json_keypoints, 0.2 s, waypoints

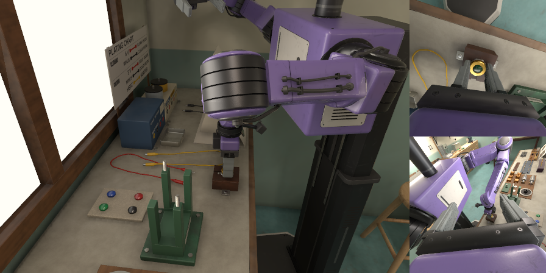R 332 -153 1268, -36 87 -35, 93 36 -5, 94. L 284 48 855, 0 1 -100, 15 99 1, 35. Base. Camera 431 726 1377, -10 -85 -51, -99 11 1
{"right": {"points": [374.8, -256.8, 1310.2, 279.0, -173.2, 1271.4, 385.2, -132.2, 1265.3]}, "left": {"points": [284.7, 46.8, 974.9, 288.5, 74.6, 855.1, 280.4, 20.4, 854.8]}, "base": [0.0, 0.0, 0.000]}

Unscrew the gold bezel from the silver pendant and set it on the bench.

{"right": {"points": [375.5, -256.2, 1310.2, 279.7, -172.7, 1271.6, 385.8, -131.7, 1265.2]}, "left": {"points": [286.0, 48.0, 974.5, 280.4, 56.5, 854.6, 290.7, 39.4, 854.5]}, "base": [0.1, 0.0, 0.000]}
